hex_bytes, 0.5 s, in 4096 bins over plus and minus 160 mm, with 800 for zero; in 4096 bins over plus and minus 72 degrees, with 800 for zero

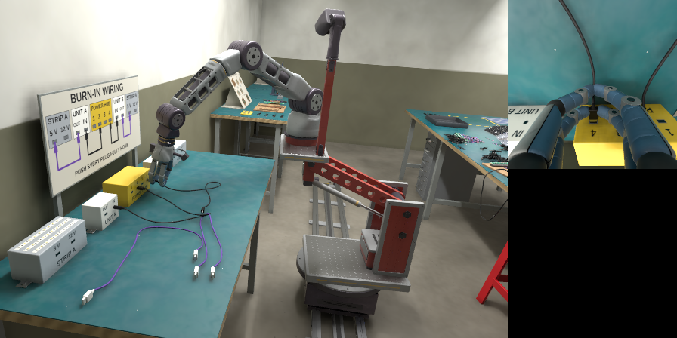R -318 525 1268, -19 98 4, -14 1 -99, 0, tips 18 -2 147, 18 7 147, -18 14 146, -18 -11 146. Base. Camera 570, 2 34 94, 100 -6 0

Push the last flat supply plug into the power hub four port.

7CF7F980D800800800FFF800800800800800800800800800800800800800800801
